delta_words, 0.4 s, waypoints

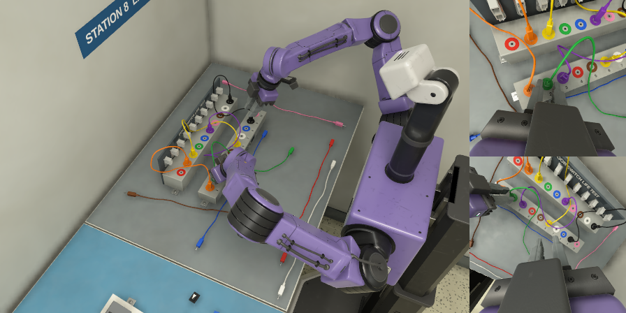R 51 919 973, -33 94 8, -36 -21 91, 21. L -57 1074 836, -34 82 47, 82 0 58, 21. Base. Camera 1149, 0 76 65, 100 0 0

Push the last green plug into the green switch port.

R right 68 down 42 near 12 tipaway 14 ccw 9 tipright 23 L left 5 up 134 near 49 tipnear 13 cw 16 tipleft 10 B500500500
